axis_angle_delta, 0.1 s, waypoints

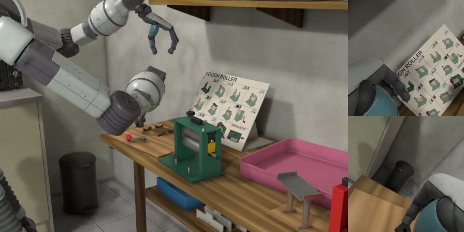R 603 215 865, -1 0 -100, -14 99 0, 9, tips 22 36 153, 24 78 155, 9 54 87. L 722 205 1188, 0 0 -100, -99 12 0, 52, tips 21 -22 153, 30 -94 155, 5 -95 154. Camera 59 -1564 1433, 36 89 -28, 93 -38 -1

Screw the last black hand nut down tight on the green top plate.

right position: 0.8 -6.9 3.8; rotation: 0.76 -0.02 0.65 0.6; gripper: 0.0; thumb: 0.1 1.1 -0.2; index: 0.2 -1.1 -0.3; middle: 0.0 0.0 -0.4
left position: -0.1 -0.1 -0.1; rotation: 0.64 0.77 0.01 0.1; gripper: 5.2; thumb: 0.0 -0.1 0.0; index: 0.0 0.1 0.0; middle: 0.0 0.0 0.0
